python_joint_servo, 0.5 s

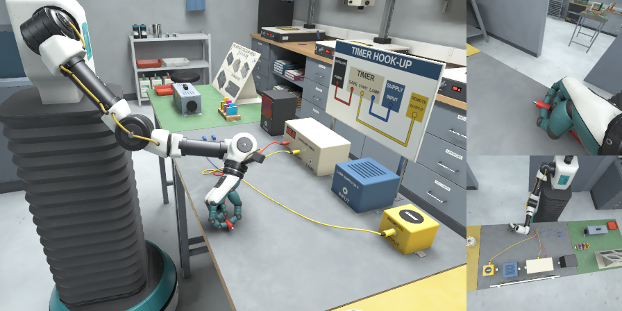R joints 32 17 51 -24 -106 158, 420 -518 7, 13 -42 -90, -96 -30 0, 1, tips 18 35 105, 19 57 107, 7 44 63, -10 41 57, -21 41 52. Torso joints 415. Base. Camera 268 -1165 567, 22 86 -46, 97 -24 1
arm.servo_j([0.552, 0.297, 0.889, -0.415, -1.856, 2.750])
arm.gripper.move(0.001)
arm.move_thumb(0.018, 0.035, 0.105)
arm.move_index(0.019, 0.057, 0.107)
arm.move_middle(0.007, 0.044, 0.063)
arm.move_ring(-0.010, 0.041, 0.057)
arm.move_little(-0.021, 0.041, 0.052)
torso.move(0.415)
base.move(0.000, 0.000, 0.000)

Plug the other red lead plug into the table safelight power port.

arm.servo_j([0.422, 0.341, 1.265, -0.417, -1.886, 2.498])
arm.gripper.move(0.000)
arm.move_thumb(0.020, 0.042, 0.102)
arm.move_index(0.021, 0.048, 0.103)
arm.move_middle(0.007, 0.045, 0.061)
arm.move_ring(-0.010, 0.043, 0.055)
arm.move_little(-0.021, 0.042, 0.050)
base.move(0.000, 0.000, -0.001)
